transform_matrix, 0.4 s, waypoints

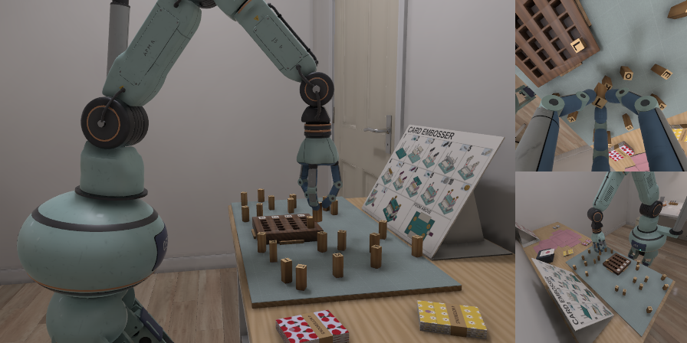R 426 -125 124, 0 0 -100, 50 -86 0, 16, tips 0 -16 146, 13 7 146, -14 7 146. Base. Camera 189 -1007 364, 11 98 -18, 99 -12 -3
matrix: 0.864 0.503 0.000 0.426 0.503 -0.864 -0.003 -0.125 -0.002 0.003 -1.000 0.124; gripper: 0.016; thumb: 0.000 -0.016 0.146; index: 0.013 0.007 0.146; middle: -0.014 0.007 0.146
base: 0.000 0.000 0.000

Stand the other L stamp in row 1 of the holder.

matrix: 1.000 0.026 -0.004 0.427 0.026 -1.000 0.003 -0.034 -0.004 -0.003 -1.000 0.123; gripper: 0.001; thumb: 0.000 -0.013 0.145; index: 0.007 0.004 0.143; middle: -0.007 0.004 0.143
